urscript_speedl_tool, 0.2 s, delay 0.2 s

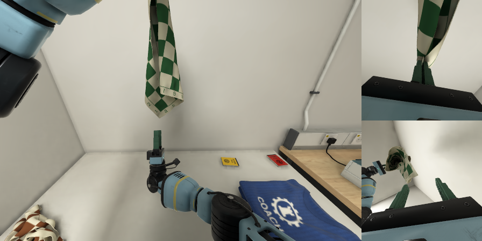R -102 277 460, -1 -87 49, -4 49 87, 69. L -59 -221 436, -1 -1 100, -100 -1 -1, 3. Base. Head 0 25. Camera 1473, 0 42 91, 100 0 0

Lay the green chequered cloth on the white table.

speedl(in_tool([0.014, -0.015, 0.053, 0.04, 0.00, 0.00]), a=5) # right
rq_move(96) # right
speedl(in_tool([0.000, 0.000, 0.000, 0.00, 0.00, 0.00]), a=5) # left
rq_move(240) # left
set_base([0.000, 0.000, 0.00])
set_head([0.00, 0.00])
